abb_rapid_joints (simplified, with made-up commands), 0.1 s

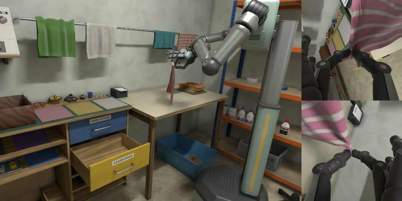R joints 65 59 -86 115 -24 -42 99, 639 -192 1117, 76 21 -62, 60 16 79, 0, tips 0 -10 144, 23 78 145, 0 6 145, -23 78 145. L joints 27 20 -49 122 -67 -101 133, 525 59 1112, 79 8 -61, -58 -25 -78, 0, tips 0 10 144, 23 -82 143, 0 -7 146, -23 -82 143. Torso joints 933. Base. Camera 84 1497 1286, 39 -88 -29, -91 -42 6
T_ROB_R: MoveAbsJ [65.2,58.7,-86.0,115.0,-23.8,-41.6,98.7], v10, fine, tool0;
T_ROB_R: g_MoveTo 0.0;
T_ROB_R: Set_thumb [0.0,-9.7,144.1];
T_ROB_R: Set_index [23.0,77.8,145.3];
T_ROB_R: Set_middle [0.0,6.0,145.1];
T_ROB_R: Set_ring [-23.0,77.6,145.1];
T_ROB_L: MoveAbsJ [26.9,19.9,-48.9,121.9,-67.0,-100.7,133.0], v10, fine, tool0;
T_ROB_L: g_MoveTo 0.0;
T_ROB_L: Set_thumb [0.0,10.1,144.4];
T_ROB_L: Set_index [23.0,-81.7,143.1];
T_ROB_L: Set_middle [0.0,-7.4,145.7];
T_ROB_L: Set_ring [-23.0,-82.3,143.2];
Set_torso [932.9];
Set_base [0.0,0.0,0.0];

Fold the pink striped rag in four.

T_ROB_R: Set_thumb [0.0,0.4,139.2];
T_ROB_R: Set_index [23.0,78.0,144.8];
T_ROB_R: Set_middle [0.0,-7.9,138.4];
T_ROB_R: Set_ring [-23.0,78.6,145.1];
T_ROB_L: MoveAbsJ [26.9,20.0,-48.9,121.9,-67.0,-100.7,133.0], v10, fine, tool0;
T_ROB_L: Set_thumb [0.0,5.3,142.4];
T_ROB_L: Set_index [23.0,-81.8,143.0];
T_ROB_L: Set_middle [0.0,-1.5,143.4];
T_ROB_L: Set_ring [-23.0,-81.9,143.4];
